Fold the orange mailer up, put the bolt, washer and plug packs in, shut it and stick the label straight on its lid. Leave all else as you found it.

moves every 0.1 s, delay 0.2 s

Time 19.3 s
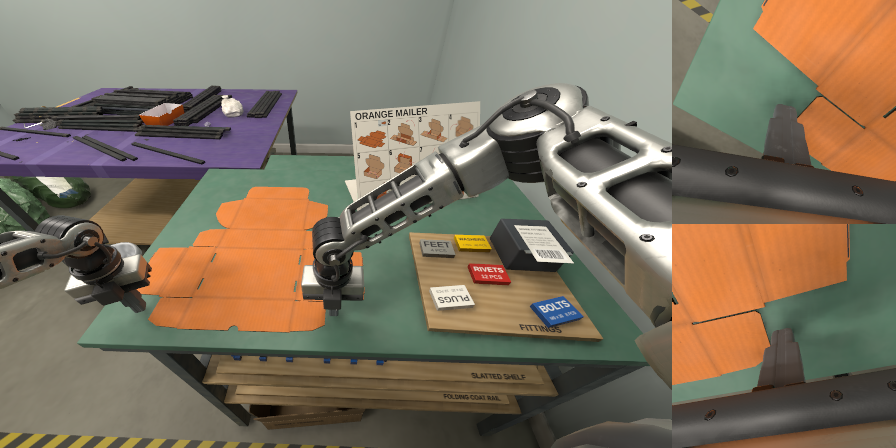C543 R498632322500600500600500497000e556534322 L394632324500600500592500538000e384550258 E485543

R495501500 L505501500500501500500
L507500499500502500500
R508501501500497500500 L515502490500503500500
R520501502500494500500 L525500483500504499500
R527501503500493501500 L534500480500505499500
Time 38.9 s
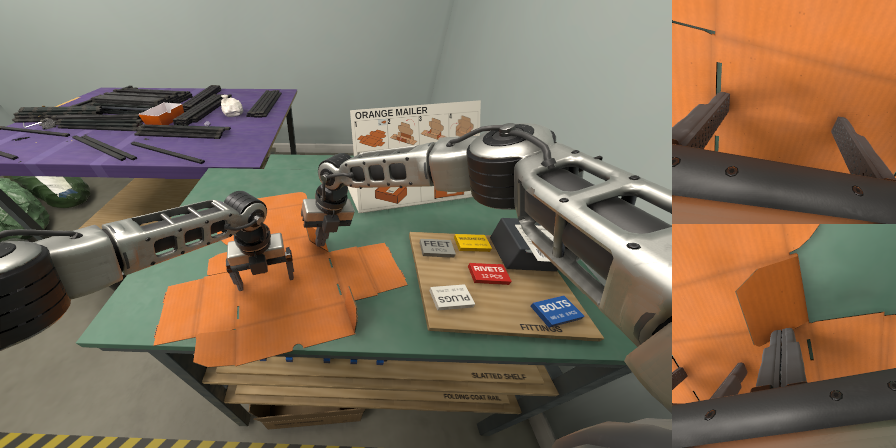C543 R490624364482598503595517526015e552543321 L458632341500600499597500526092e419556285 E485543

R487524483499499491500 L468483465502500496469
R490523491499500495500 L468491461502500495500
R496517497 L467494459502500495475
R499512500 L467498457503500494500
R500511500 L470501457503500494489
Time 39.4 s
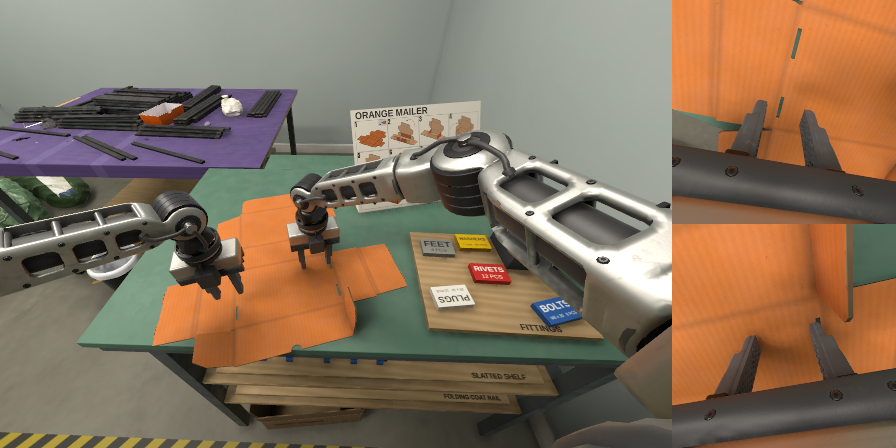C543 R487633355500600500597500526052e541545321 L442620324506600504596493526021e395549272 E485543

R500511500 L474510457502500493500
L480521458501500493500
L488519470501500495500
L495509488
hold
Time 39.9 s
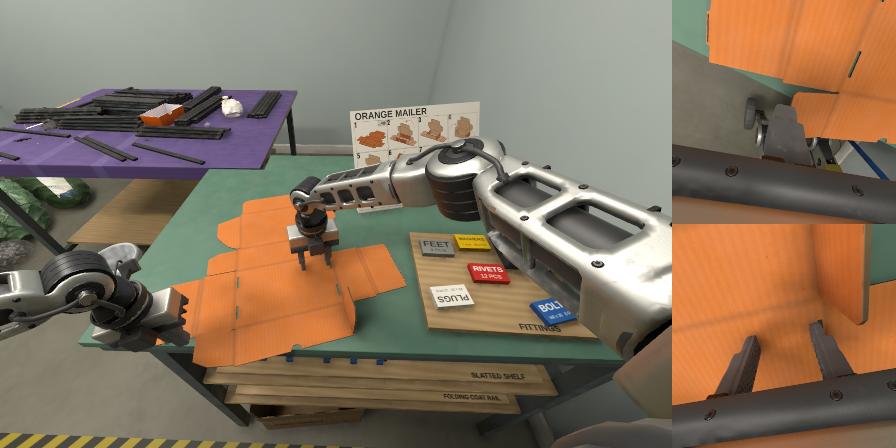C542 R487634356500600500597500526051e540547321 L428625302518598509595481526000e377548246 E485543

hold
hold
hold
L499502502
hold
hold
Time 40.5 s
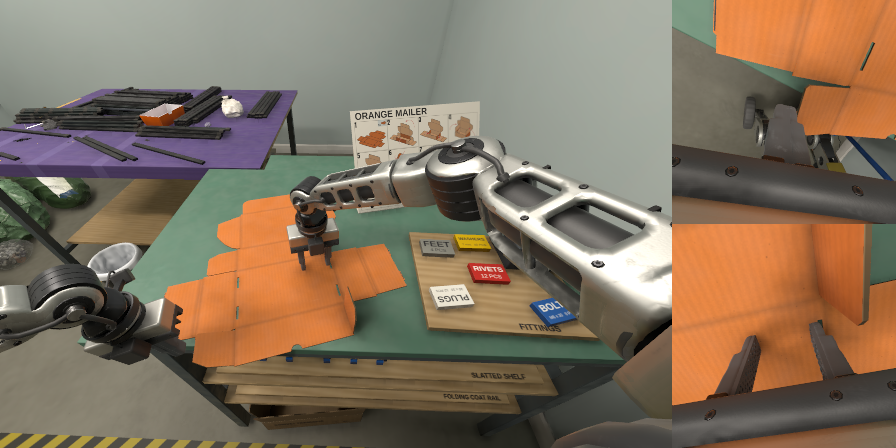C542 R486634356500600500597500526051e540547321 L428626300518598509595480526000e375549242 E485543

hold
R500515501 L503511502
R500518502 L506519502499501499500
R500518503 L508515503
L508504505500500500500
L510491506
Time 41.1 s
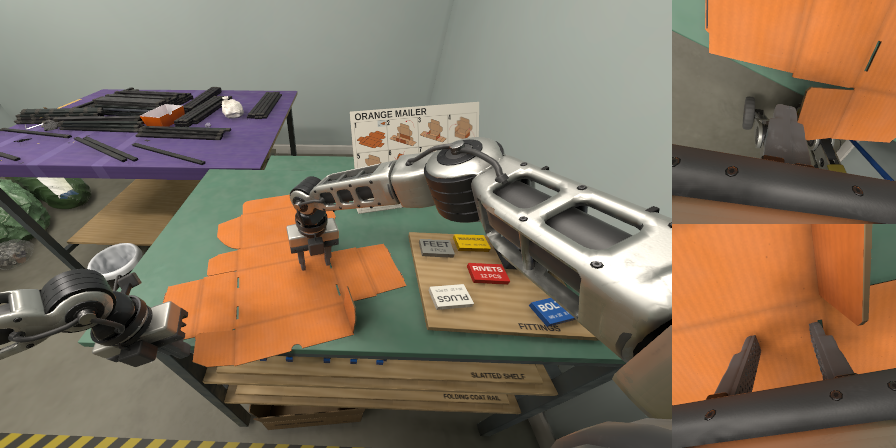C542 R486634357500600500597500526051e539547321 L429630301519598509595480525000e376551244 E485543

L515481507
L525477510
L535479512e510496524
L540489513500500497500e514500528
L540499513501500496500
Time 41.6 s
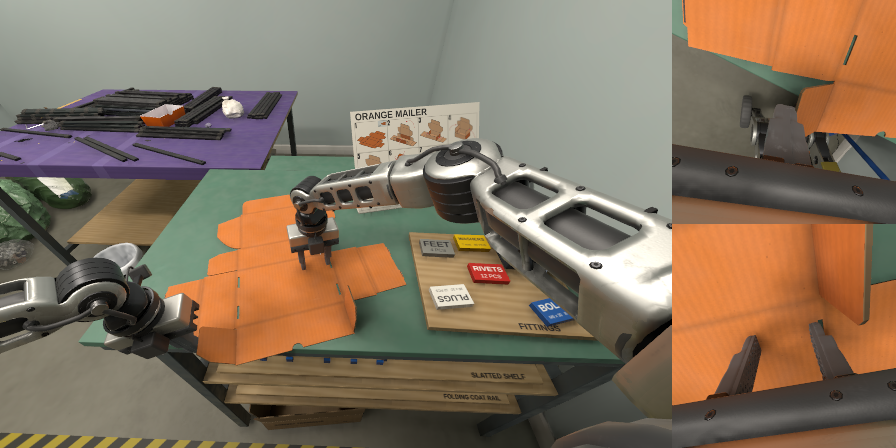C542 R486634357500600500596500526051e540547321 L436624303518598509595480525000e378550249 E485543

L538513513501500494500
L534523512501500494500
L523529508501500495500
L512528505501500496500
L504518503
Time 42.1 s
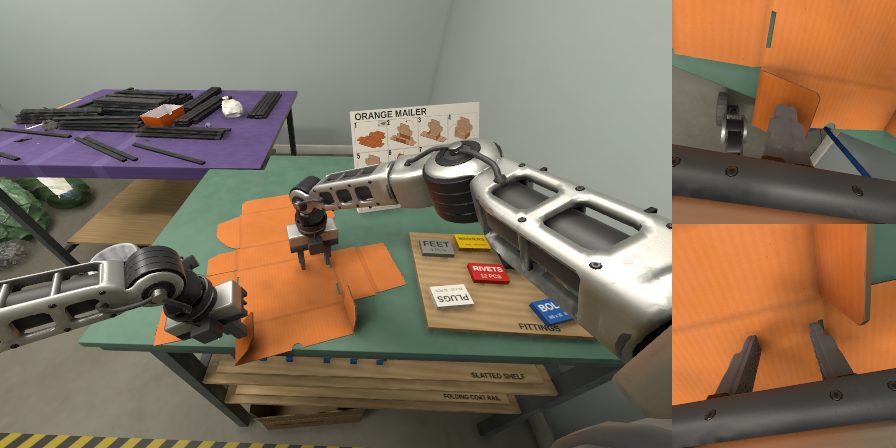C542 R486634357500600500596500526051e539547321 L456626308525596511593473525000e386555261 E485543

L498504502500500500500
L487487505499500504500
L473472509499500508500
L462472517499500510500
L455483523499499511500
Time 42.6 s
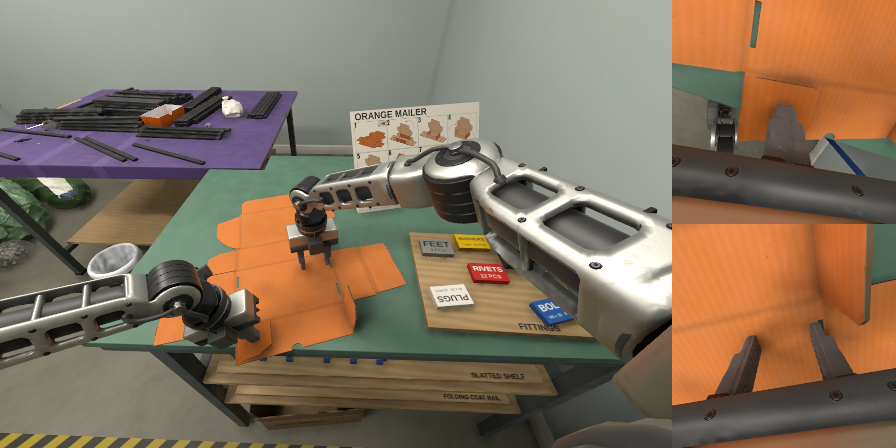C542 R486634357500600500596500526051e539547321 L457630310526596511593471525000e388557262 E485543

L455493531499499510500
L458499537498500509500
L461502542498500508500
L462504544499500508500
L463507544499500507500
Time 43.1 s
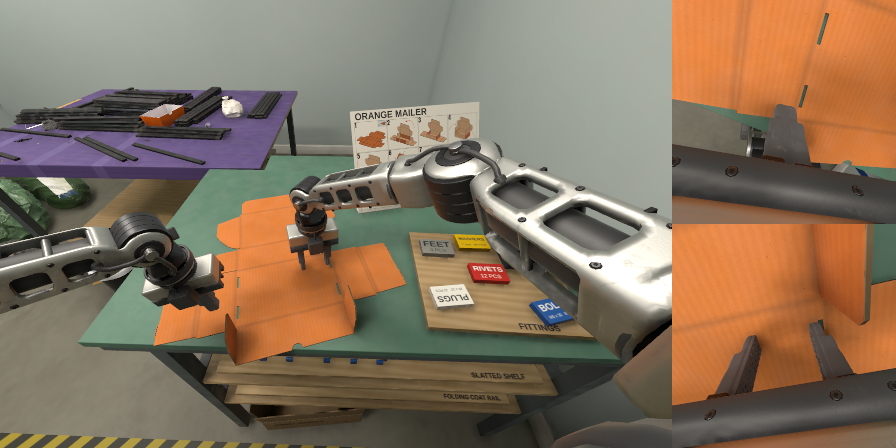C542 R486634357500600500596500526051e539547321 L436621322509599510596489526000e386549264 E485543

L466509544499500506500
L471514543
L476518542
L485515530500500501500
L494508514
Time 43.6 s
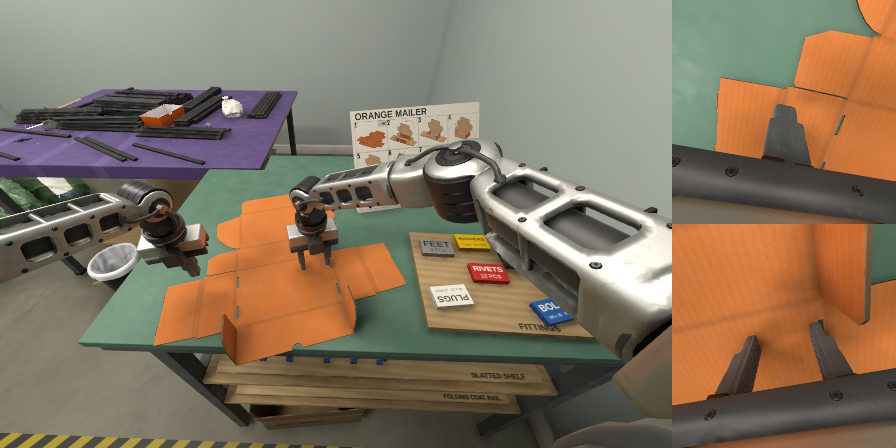C542 R486634357500600500596500526051e539547321 L417624344498600508597500526000e397550275 E485543

hold
hold
hold
hold
hold
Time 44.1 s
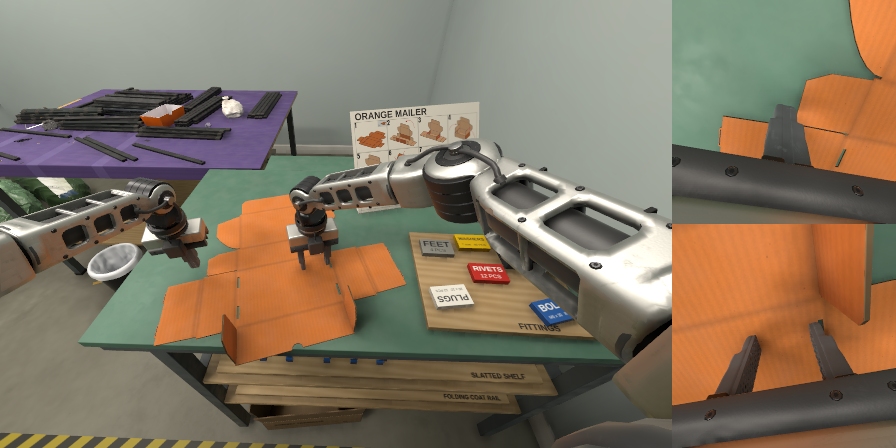C542 R486634357500600500596500526051e539547321 L413627352497600508597500526000e404553280 E485543

L500504502
hold
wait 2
L500514503
L502523503
L504521503
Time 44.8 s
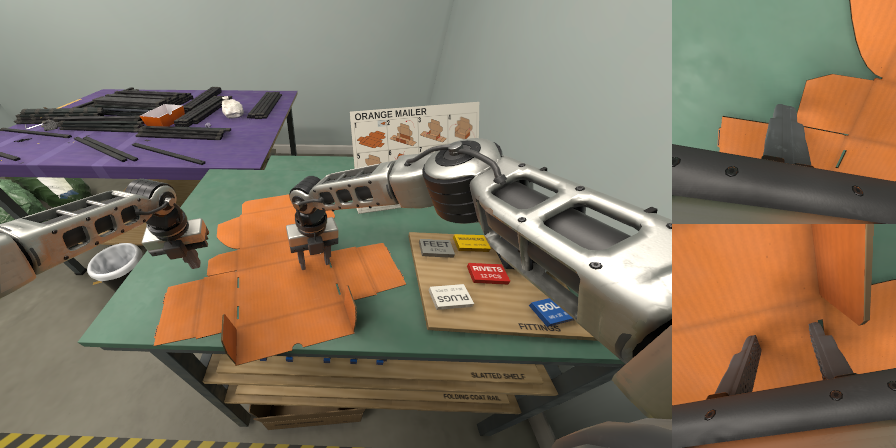C542 R486634357500600500596500526051e539547321 L414628352497600508597501526000e404553279 E485543

L504511503500499500500
L504506503
L506503503
L506498504
L504491503
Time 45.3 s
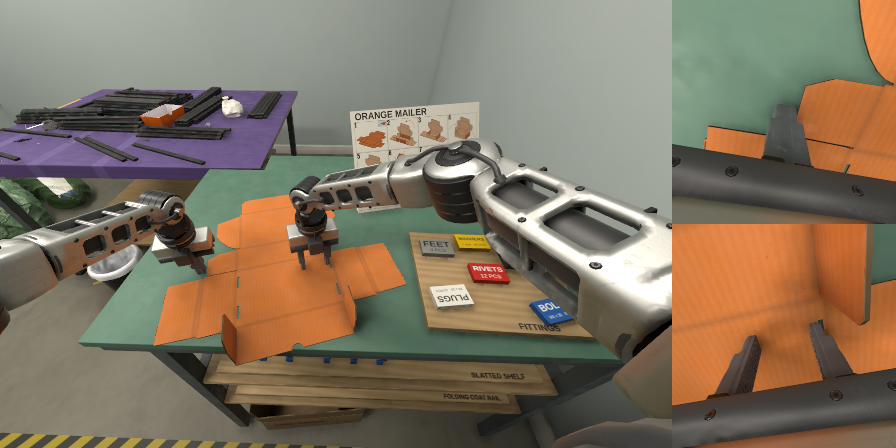C542 R486634357500600500596500526051e539547321 L415634352497600509596501527000e407556281 E485543

L508483504
L514478506500501498500
L526476509501501493500
L538477513503500488500
L549489515502501484500
